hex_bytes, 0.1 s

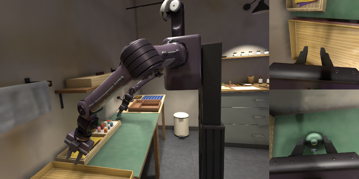R -189 477 1428, -54 83 15, 26 0 96, 50. L -302 394 613, -47 87 13, 84 49 -23, 34. Base. Camera 519, -1 17 99, 100 7 0

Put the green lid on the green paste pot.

83B7867C6800800800988800800800800800800AFD800800800
